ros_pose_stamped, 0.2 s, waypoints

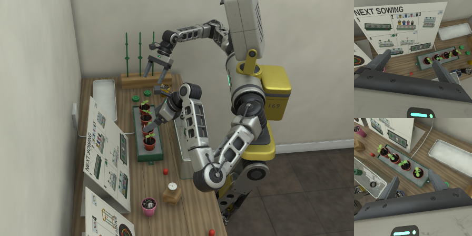R 433 -218 232, 36 51 -78, 81 -58 0, 76. L 410 196 336, 61 -18 -77, -29 -96 0, 110. Base. Camera 358 1216 1231, -3 -76 -65, -100 -1 5
right_pose: {position: {x: 0.4328, y: -0.2178, z: 0.2317}, orientation: {x: -0.839, y: -0.429, z: -0.296, w: 0.155}}
right_gripper: {position: 0.0760}
left_pose: {position: {x: 0.4096, y: 0.1959, z: 0.3360}, orientation: {x: 0.930, y: -0.138, z: 0.337, w: 0.049}}
left_gripper: {position: 0.1100}
base: {forward: 0.0000, left: 0.0000, turn_left: 0.000}

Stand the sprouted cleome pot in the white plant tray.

right_pose: {position: {x: 0.4456, y: -0.2047, z: 0.1897}, orientation: {x: -0.860, y: -0.385, z: -0.304, w: 0.139}}
right_gripper: {position: 0.0700}
base: {forward: -0.0001, left: 0.0000, turn_left: 0.000}
